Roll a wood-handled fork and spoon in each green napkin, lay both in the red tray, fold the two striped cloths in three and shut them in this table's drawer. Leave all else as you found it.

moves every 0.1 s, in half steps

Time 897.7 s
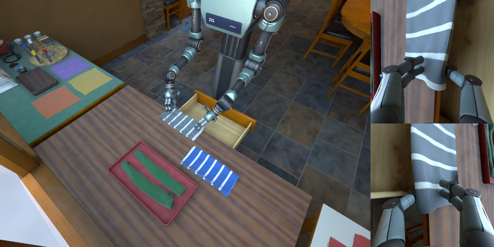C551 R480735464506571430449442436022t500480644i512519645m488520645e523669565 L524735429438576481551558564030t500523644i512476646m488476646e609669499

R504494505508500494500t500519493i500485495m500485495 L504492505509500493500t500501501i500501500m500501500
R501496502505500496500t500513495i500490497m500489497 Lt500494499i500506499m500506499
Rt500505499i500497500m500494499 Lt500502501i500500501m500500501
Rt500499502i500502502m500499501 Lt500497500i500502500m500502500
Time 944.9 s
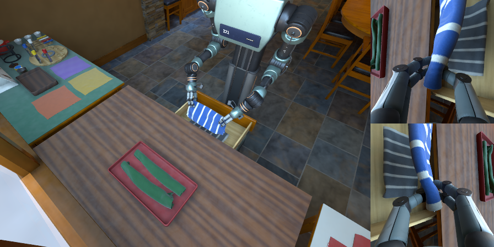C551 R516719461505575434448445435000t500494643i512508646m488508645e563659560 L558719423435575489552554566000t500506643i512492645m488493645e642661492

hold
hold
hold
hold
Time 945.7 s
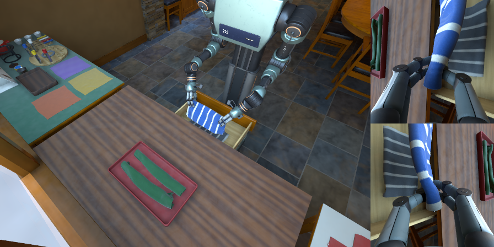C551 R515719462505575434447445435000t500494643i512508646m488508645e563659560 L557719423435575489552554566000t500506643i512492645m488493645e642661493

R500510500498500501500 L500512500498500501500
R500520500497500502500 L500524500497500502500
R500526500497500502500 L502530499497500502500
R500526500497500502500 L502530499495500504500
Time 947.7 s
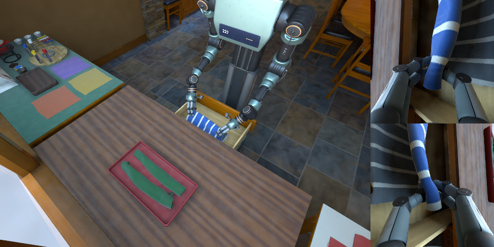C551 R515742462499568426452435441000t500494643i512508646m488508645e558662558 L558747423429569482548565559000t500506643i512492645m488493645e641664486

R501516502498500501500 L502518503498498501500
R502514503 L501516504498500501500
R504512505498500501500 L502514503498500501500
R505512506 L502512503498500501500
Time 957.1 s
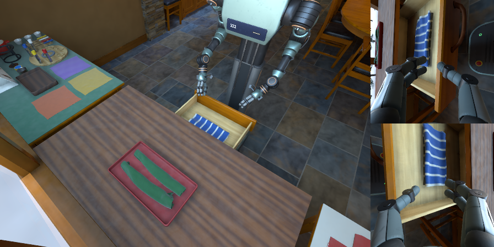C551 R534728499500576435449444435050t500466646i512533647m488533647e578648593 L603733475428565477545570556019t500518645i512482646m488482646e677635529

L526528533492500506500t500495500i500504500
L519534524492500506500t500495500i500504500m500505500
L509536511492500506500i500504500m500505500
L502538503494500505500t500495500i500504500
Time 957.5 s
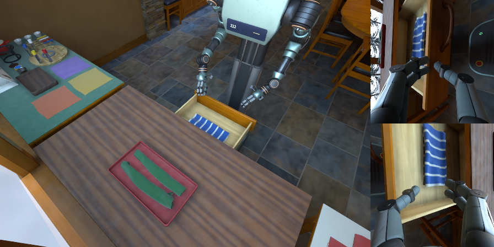C551 R534728499500576435449444435050t500466646i512533647m488533647e578648593 L608739480425560473541575552007t500511645i512487646m488488647e677636528

L497540500495500504500t500495500i500504500m500505500
L497542500495500504500t500495500i500504500m500505500
L497540500495500504500i500505500m500505500
L496538501495500504500i500505500m500504500
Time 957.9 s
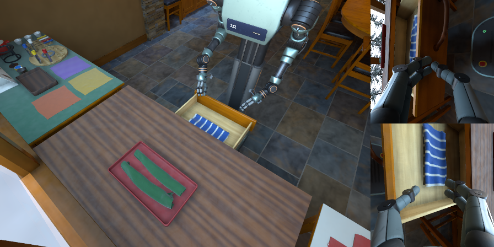C551 R534728499500576435449444435050t500466646i512533647m488533647e578648593 L607748480423557471539578550000t500506645i512491646m488494647e674643523

L494534499495500504500i500505500
L492530493t500495498i500503499m500504498
L487526487497500502500t500488494i500507496m500509495
L485522484497502502500t500483491i500511494m500513494
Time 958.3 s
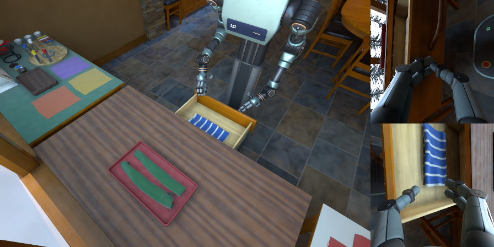C551 R534728499500576435449444435050t500466646i512533647m488533647e578648593 L606754479422554469537580547000t500504645i512495646m488496646e670649519

L488514489t500486493i500509495m500511495
L495506494t500494497i500503498m500505498
Lt500500501i500499501m500501500
Lt500501500
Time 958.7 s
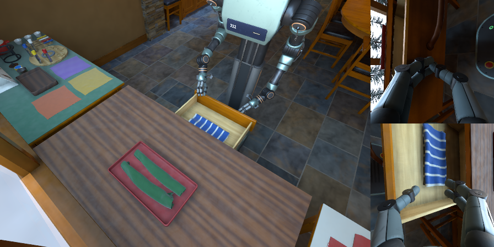C551 R534728499500576435449444435050t500466646i512533647m488533647e578648593 L604756478421553469537581546000t500503645i512495646m488496646e669651517

Lm500501499
L499500498t500500499m500501499
L496500495t500499499
L494500492
L493500491499498498500
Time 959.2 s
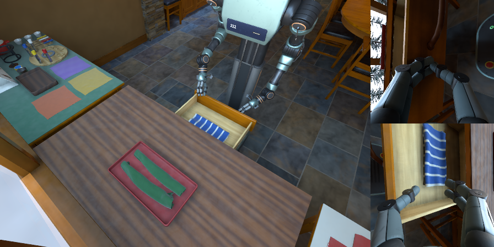C551 R534728499500576435449444435050t500466646i512533647m488533647e578648593 L604756477421553469537581546000t500504645i512495646m488496646e669651517

L491500489
L490500490m500502499
L490500487t500498499
L489500486m500501500
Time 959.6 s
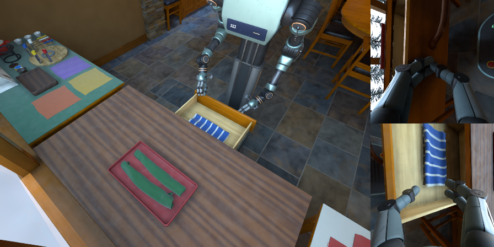C551 R534728499500576435449444435050t500466646i512533647m488533647e578648593 L602756475422554469537581546000t500504645i512495646m488497645e668652516

L484500480498500501500
L479500473t500498499
L475500469
L474500467498500501500t500498499
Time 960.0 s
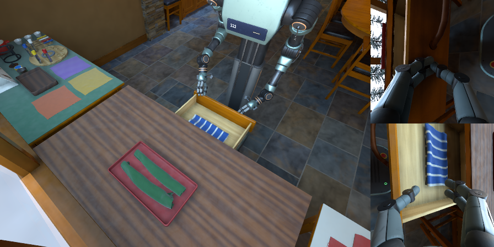C551 R534728499500576435449444435050t500466646i512533647m488533647e578649593 L600756473422553468536581546000t500505645i512495646m488499645e667653516

L471500464m500498501
L471500464t500498499
L469500461498502501500
L469500461t500498499
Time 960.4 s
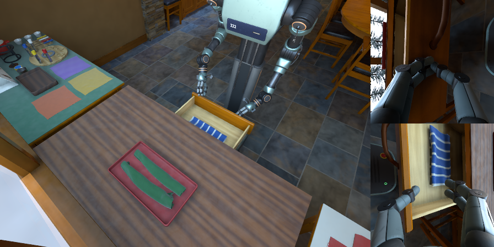C551 R534728499500576435449444435050t500466646i512533647m488533647e578649593 L596756468421552467536582545000t500505645i512495646m488499645e665655513

L466500458498500501500m500497501
L465500456498500501500t500499499
L464500455
L464500452498502501500
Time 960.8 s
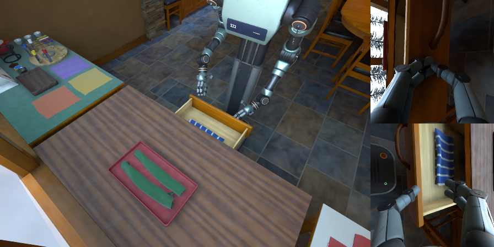C551 R534728499500576435449444435050t500466646i512533647m488533647e578649593 L591756461421551467535583544000t500506645i512495646m488499644e662657510

L463500450497500502500
L462500449m500496502
L461500447
L459500445498502501500t500499499
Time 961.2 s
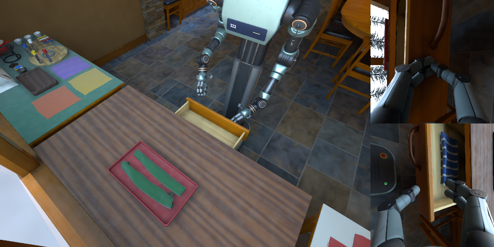C551 R534728499500576435449444435050t500466646i512533647m488533647e578648593 L585756454420550466535583543000t500506644i512495646m488500644e659661505

L459500445m500495502
L459500445498500501500
L459502445
L459500445497500502500
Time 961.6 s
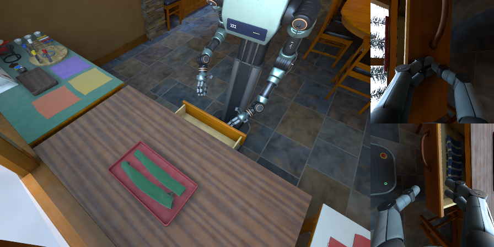C551 R534728499500576435449444435050t500466646i512533647m488533647e578648593 L577757444420549466534584542000t500507644i512495646m488500644e654664500

L459500445
L461500447
L461500447498500501500t500499500
L463500450
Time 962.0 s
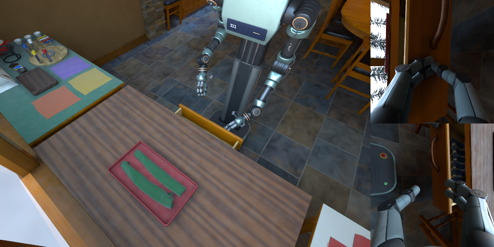C551 R534728499500576435449444435050t500466646i512533647m488533647e578648593 L571757436419548465533585541000t500507644i512495646m488500643e649667493

L464500452498500501500m500494503
L466500453498500501500t500499499
L468500456498500501500
L468500456497500502500t500500499
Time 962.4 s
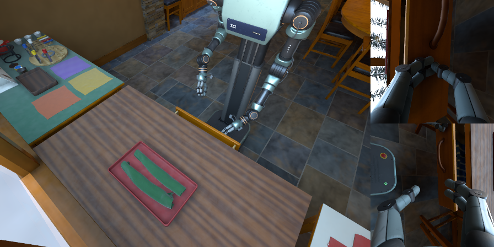C551 R534728499500576435449444435050t500466646i512533647m488533647e578648593 L565757428419547465532586540000t500507644i512495646m488499643e645668487

L470500460
L473500463
L475500466
L477498467
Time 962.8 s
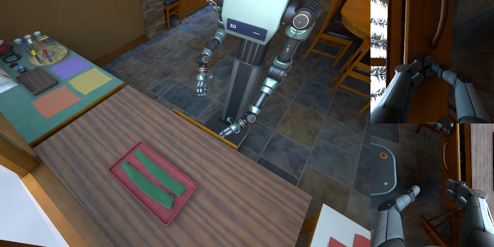C551 R534728499500576435449444435050t500466646i512533647m488533647e578648593 L560757423419546464531586539000t500507643i512495646m488500643e641669482

L479498471
L480498472
L482498474
L482498474m500493503
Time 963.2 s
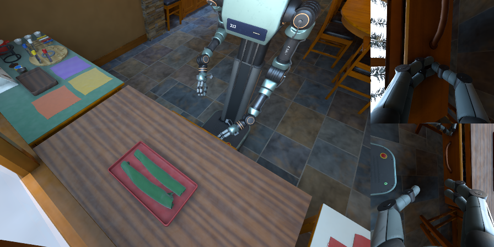C551 R534728499500576435449444435050t500466646i512533647m488533647e578648593 L557757419419546464532586539000t500507644i512495646m488500643e638669478

L482500474
L483498475
L488498482
hold
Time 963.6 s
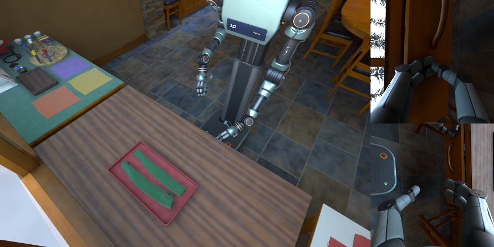C551 R534728499500576435449444435050t500466646i512533647m488533647e578648593 L555757416419546465532586539000t500507643i512495646m488500643e636669475

hold
L493498488
L490498485
L489498483
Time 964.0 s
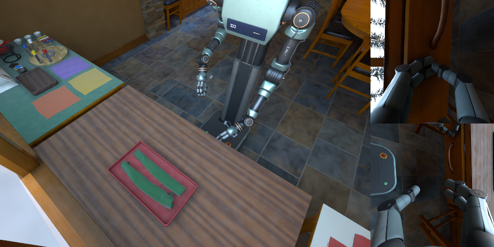C551 R534728499500576435449444435050t500466646i512533647m488533647e578648593 L555757416419546465532586539000t500507643i512495646m488500643e635669475

L489498483500502503500
L492498483t500500499
L492498483t500501500
L489498483t500500501m500493503
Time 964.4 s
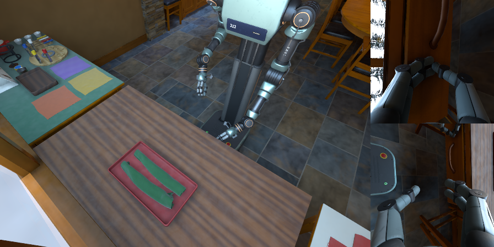C551 R534728499500576435449444435050t500466646i512533647m488533647e578648593 L554757414418545465531587539000t500508643i512495646m488500643e634669473

L489498483t500500501
Lt500499500
hold
hold
L493498488
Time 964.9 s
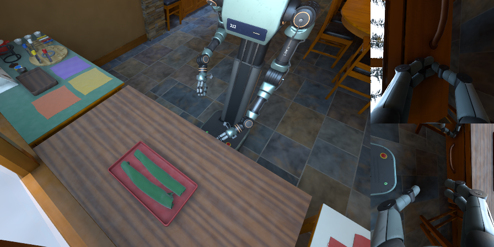C551 R534728499500576435449444435050t500466646i512533647m488533647e578648593 L553757414418545465531587539000t500508644i512495646m488500643e633669472

L490496485
L489496483
L491496482
hold
